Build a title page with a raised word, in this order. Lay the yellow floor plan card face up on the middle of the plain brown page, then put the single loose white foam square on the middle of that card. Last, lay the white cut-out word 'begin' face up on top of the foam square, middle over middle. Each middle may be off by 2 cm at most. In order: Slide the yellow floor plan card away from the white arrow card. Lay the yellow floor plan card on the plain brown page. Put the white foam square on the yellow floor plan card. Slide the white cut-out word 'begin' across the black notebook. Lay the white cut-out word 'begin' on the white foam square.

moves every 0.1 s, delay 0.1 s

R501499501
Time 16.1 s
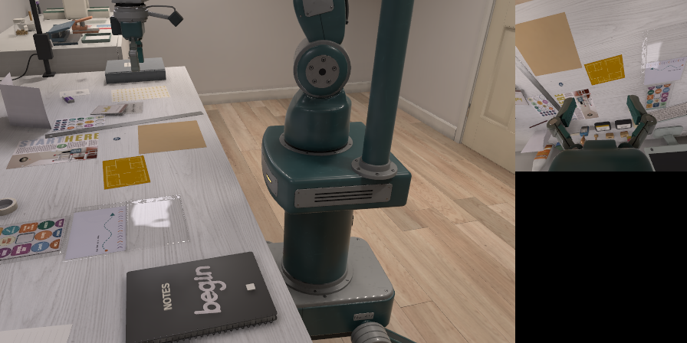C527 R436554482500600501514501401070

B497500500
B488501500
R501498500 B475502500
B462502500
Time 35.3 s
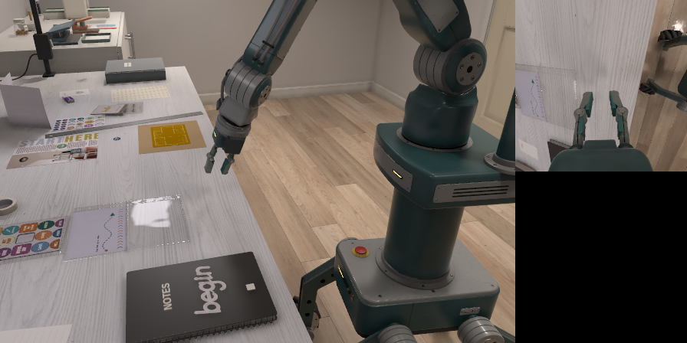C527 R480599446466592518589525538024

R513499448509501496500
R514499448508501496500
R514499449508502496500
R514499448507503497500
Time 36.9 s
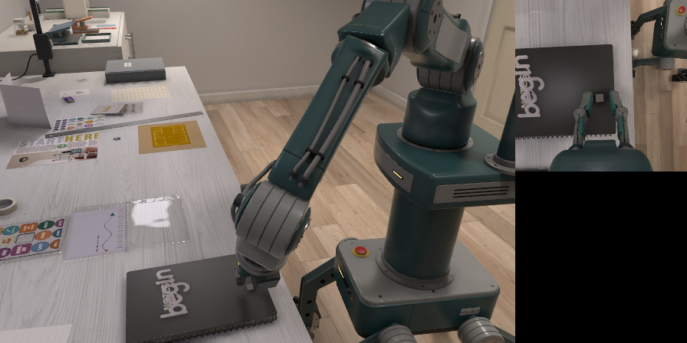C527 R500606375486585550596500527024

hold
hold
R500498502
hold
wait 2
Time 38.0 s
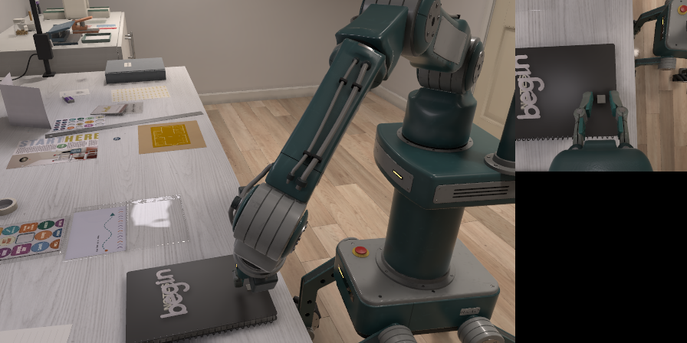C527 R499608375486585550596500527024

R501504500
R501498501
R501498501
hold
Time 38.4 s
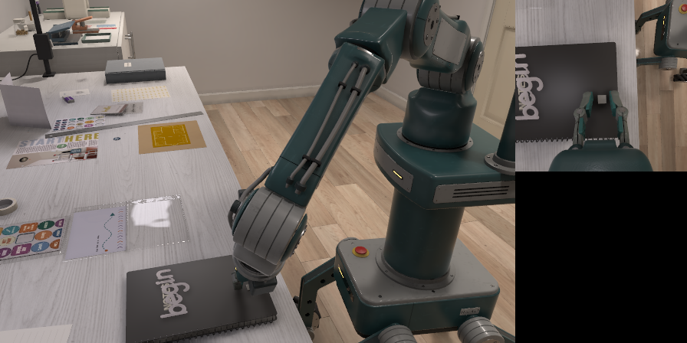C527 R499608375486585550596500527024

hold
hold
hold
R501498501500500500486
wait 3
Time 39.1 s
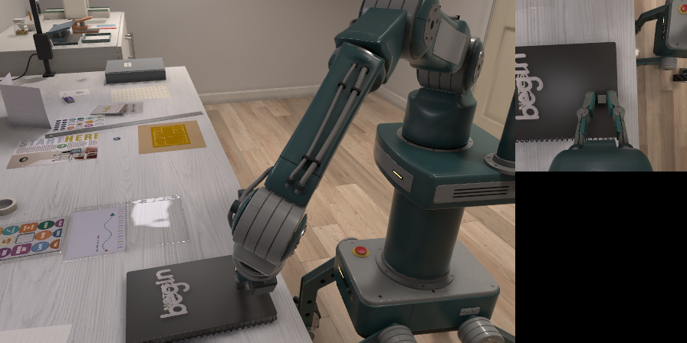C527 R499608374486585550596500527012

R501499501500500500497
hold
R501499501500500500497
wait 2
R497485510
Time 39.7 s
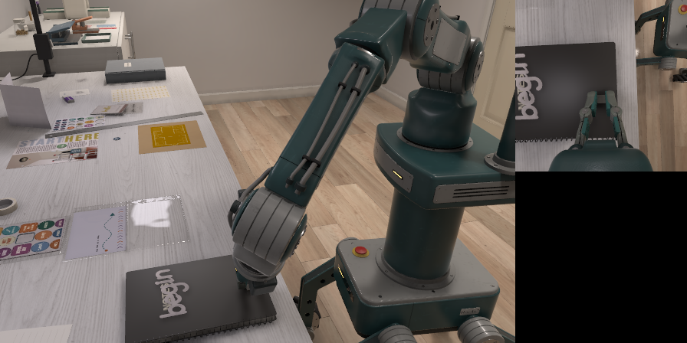C527 R499608374486585550596500527012

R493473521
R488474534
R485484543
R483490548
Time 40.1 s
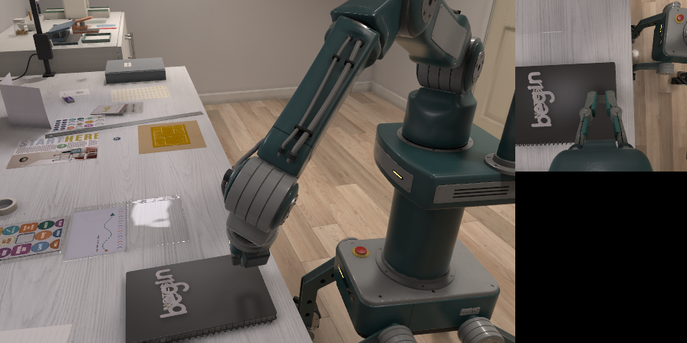C527 R495601383486585550596500527012

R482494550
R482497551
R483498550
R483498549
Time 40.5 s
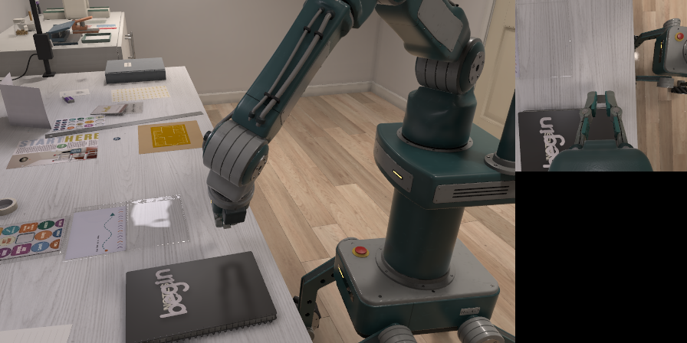C527 R487599404486585550596499527012

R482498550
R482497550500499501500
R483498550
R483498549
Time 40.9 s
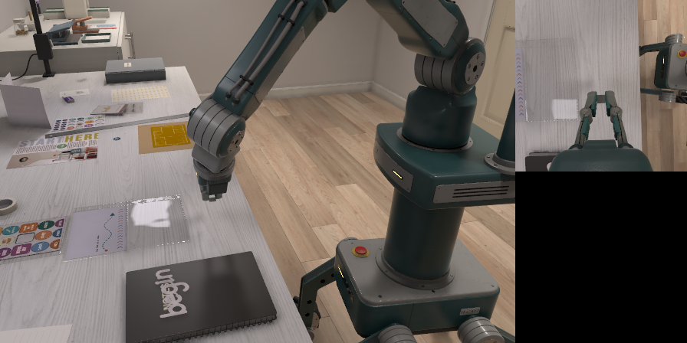C527 R478599426486585550596500528012

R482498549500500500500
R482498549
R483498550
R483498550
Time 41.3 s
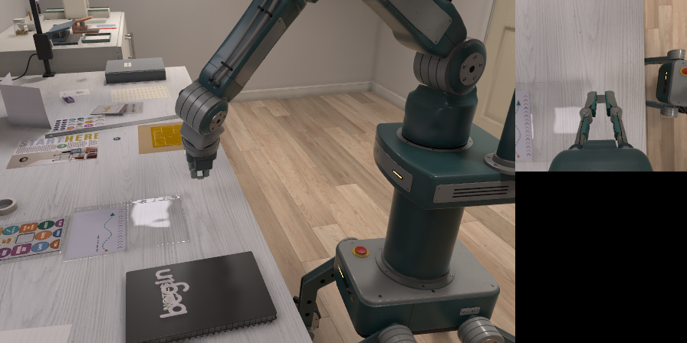C527 R470599448486585550596500528012

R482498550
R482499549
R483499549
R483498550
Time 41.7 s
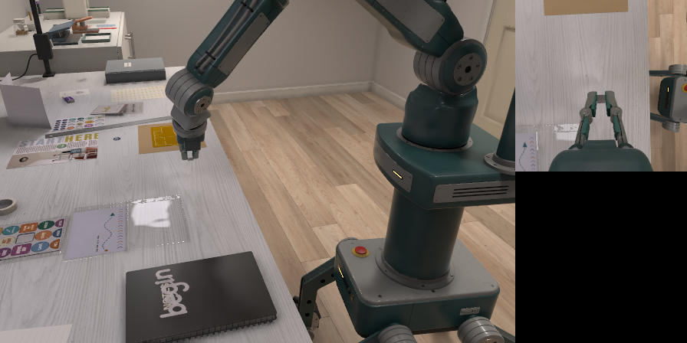C527 R462599469486585550596499528012

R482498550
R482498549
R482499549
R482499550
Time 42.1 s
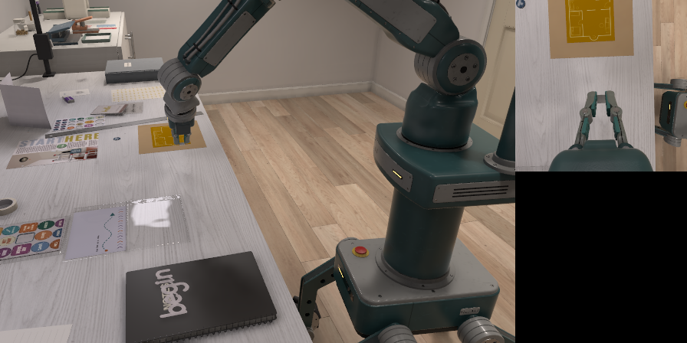C527 R453599491486585550596499528012

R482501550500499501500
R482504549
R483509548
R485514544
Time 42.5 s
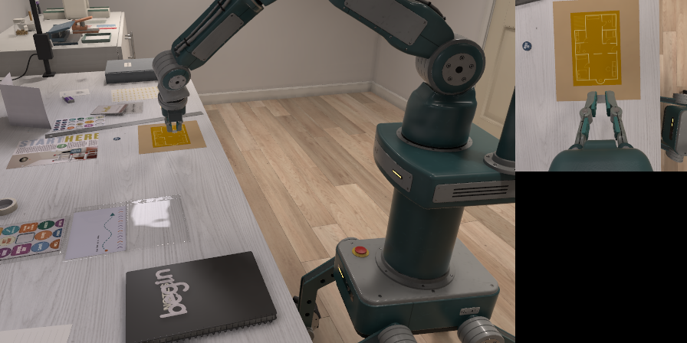C527 R445600513486585550596499528012

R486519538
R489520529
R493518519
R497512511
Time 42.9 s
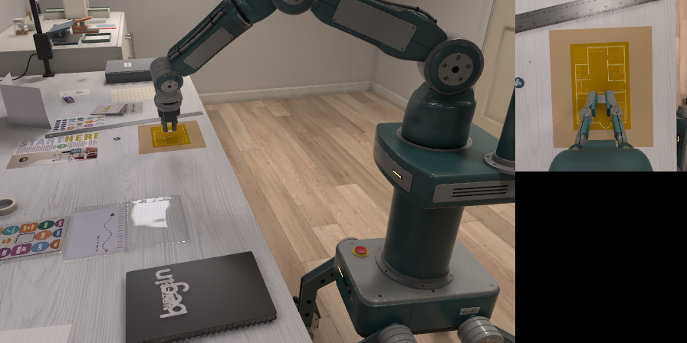C527 R438608529486585550596499528012

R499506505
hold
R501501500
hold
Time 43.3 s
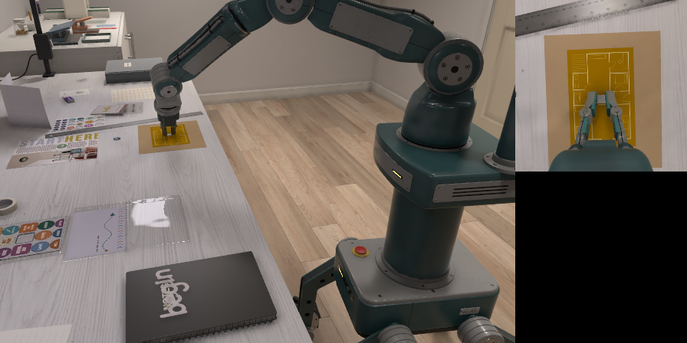C527 R437611533485585550596500529012

hold
R501499500500500500510
R501498500
hold
hold
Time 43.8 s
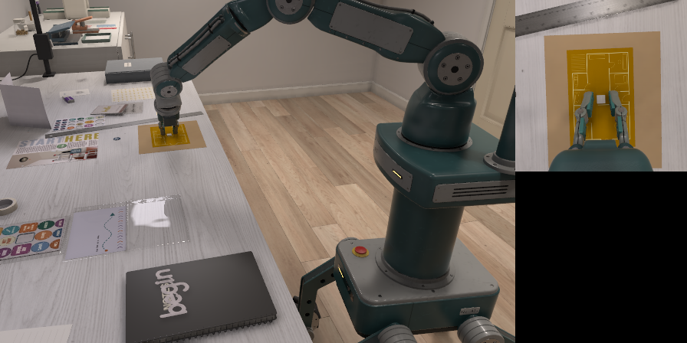C527 R437611533485585550596500529022

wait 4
R502498499
hold
R501498499
hold
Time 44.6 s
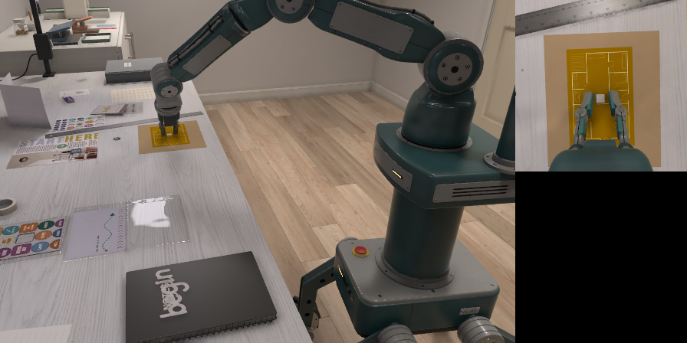C527 R437611532485585550596500529022

hold
R502483493497500503500
R503469483493499505500
R505468468489497506500
R508479456485496505500
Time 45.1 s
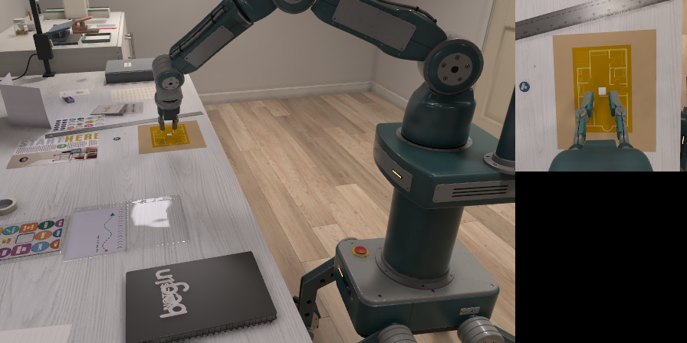C527 R438605529482587546596505529022

R509486449484496505500
R509492447485496505500
R510496446486496505500
R510498446486496505478
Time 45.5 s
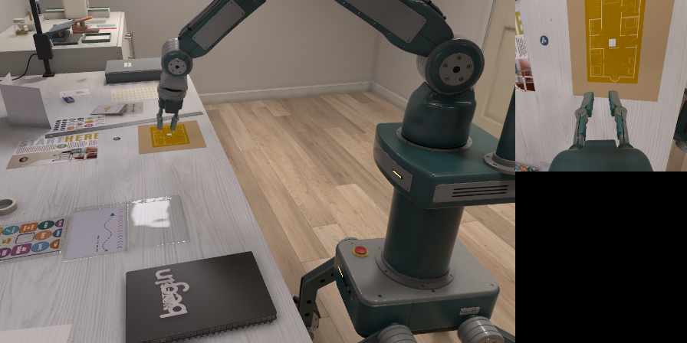C527 R441599508473593524593519533022

R510499446487496505500
R510499447488497505500
R510498447489497506500
R510499446490498506500
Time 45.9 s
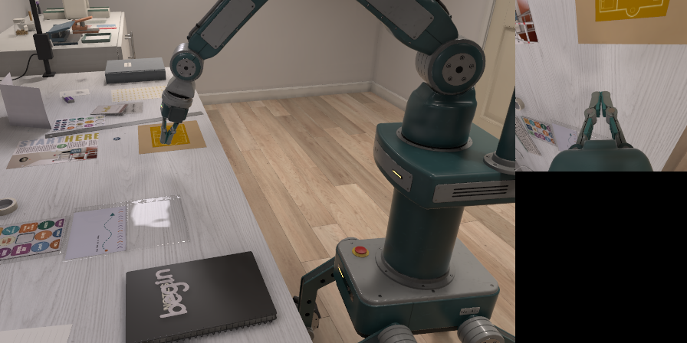C527 R446599484465594505589532533000

R510499446491498506500
R510499447491498506500
R510498447492499506500
R509498448494499506500
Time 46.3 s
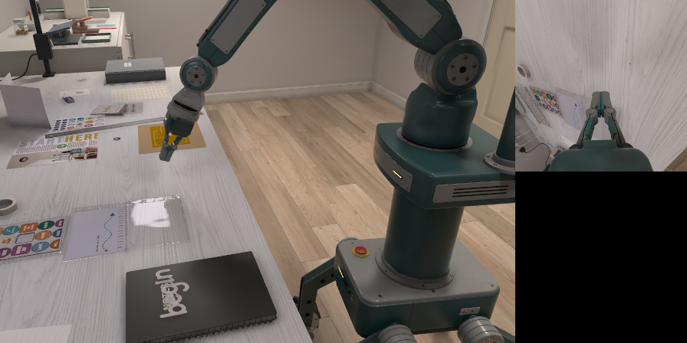C527 R450599461457590490585544530000

R510498446495499506500
R510498448495499506500
R510498448496499507500
R509498449496500507500
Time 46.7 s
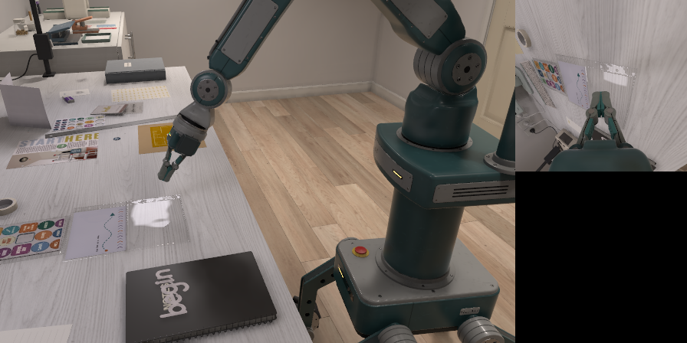C527 R455599437449584483580554527000

R508498454497500506500
R506497462498500504500
R506497464499501504500
R508497458499501505500
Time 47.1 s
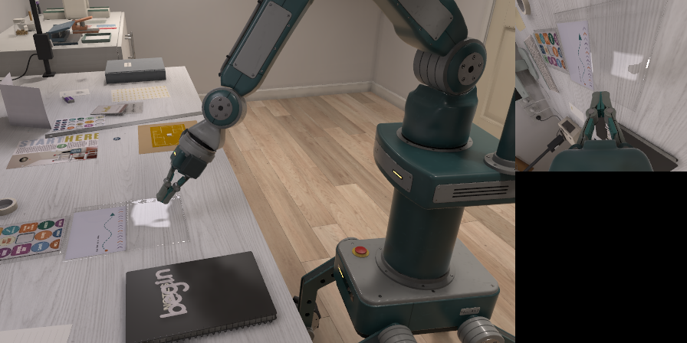C527 R458599417442579479575562525000

R509498451499501506500
R509499449499502507500
R510500450499503507500
R510500452499503506500
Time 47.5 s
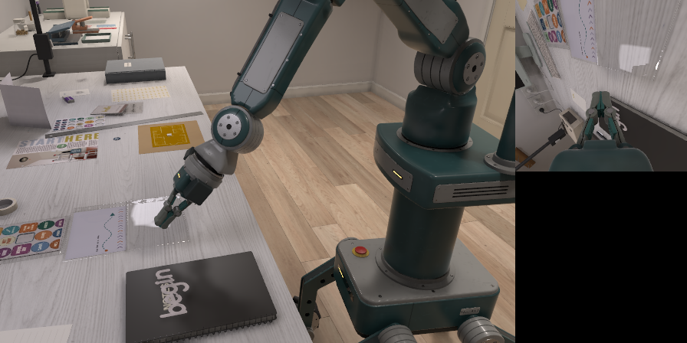C527 R463599394434572479569569521000

R509502456499503505500
R507503466499501503500
R505502477499499502500
R502500489
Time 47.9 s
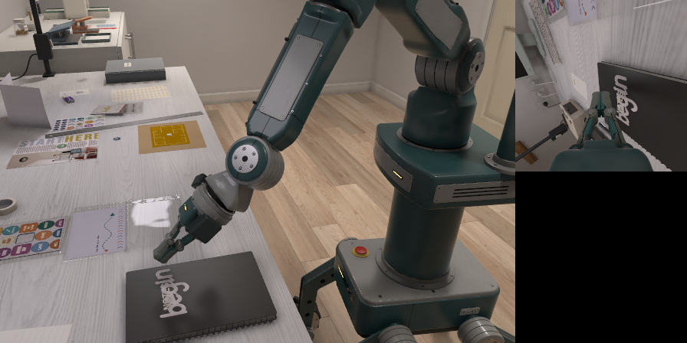C527 R466601377429568481565573518000

R501499497
hold
hold
hold
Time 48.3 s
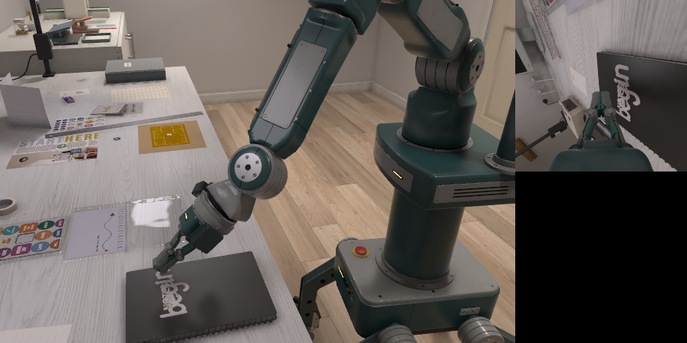C527 R466601374429567480564574519000

hold
R501498502
R500498503
hold
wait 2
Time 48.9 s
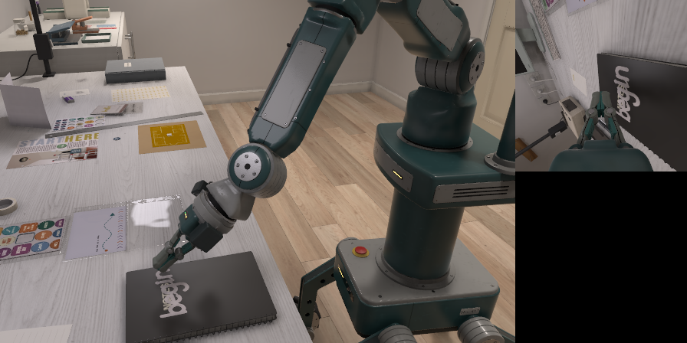C527 R466601374429567479564574519000

R500506499
R499513497
R500514498
R501511500
R501508501
